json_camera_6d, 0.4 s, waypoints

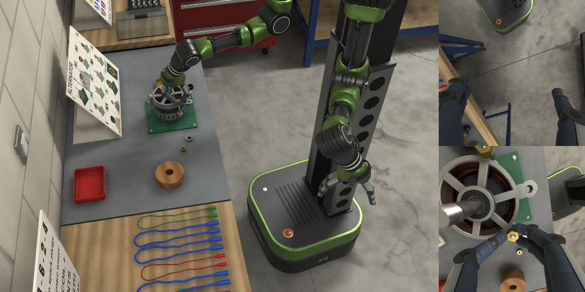R -161 -178 1875, 8 65 76, 100 -3 -8, 12, tips 0 -16 145, 12 13 147, -12 14 146. L 372 145 1421, 3 65 76, 96 19 -20, 126, tips 0 75 145, 12 -74 147, -12 -74 147. Base. Camera 1439, -3 -65 -76
{"right": {"position": [-0.161, -0.178, 1.875], "rotation": [0.023, -0.761, 0.648, 0.996, -0.035, -0.076], "gripper": 0.012, "thumb": [0.000, -0.016, 0.145], "index": [0.012, 0.013, 0.147], "middle": [-0.012, 0.014, 0.146]}, "left": {"position": [0.372, 0.145, 1.421], "rotation": [0.275, -0.736, 0.619, 0.961, 0.193, -0.197], "gripper": 0.126, "thumb": [0.000, 0.075, 0.145], "index": [0.012, -0.074, 0.147], "middle": [-0.012, -0.074, 0.147]}, "base": [0.000, 0.000, 0.000]}

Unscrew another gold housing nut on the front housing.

{"right": {"position": [-0.160, -0.180, 1.876], "rotation": [0.855, -0.411, 0.317, 0.516, 0.606, -0.605], "gripper": 0.025, "thumb": [0.000, -0.023, 0.145], "index": [0.012, 0.020, 0.146], "middle": [-0.012, 0.019, 0.146]}, "left": {"position": [0.372, 0.145, 1.421], "rotation": [0.273, -0.738, 0.617, 0.962, 0.193, -0.194], "gripper": 0.126, "thumb": [0.000, 0.075, 0.145], "index": [0.012, -0.074, 0.147], "middle": [-0.012, -0.074, 0.147]}, "base": [0.000, 0.000, 0.000]}
